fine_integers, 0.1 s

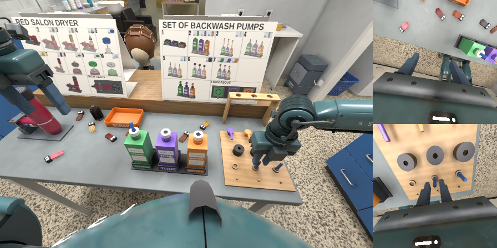R 365 -212 49, 0 -1 -100, 1 -100 1, 22. L 331 351 257, 1 0 -100, 6 -100 0, 76. Base. Head 5 46. Camera 110 7 465, 69 6 -72, 9 -100 0
36451,-21244,4920,31344,234,-57,2249,33119,35134,25661,31381,949,90,7647,0,0,0,894,8025

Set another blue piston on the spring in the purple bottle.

36424,-21186,4185,31353,243,-58,2249,33115,35140,25659,31379,949,90,7647,-19,-19,0,896,8025
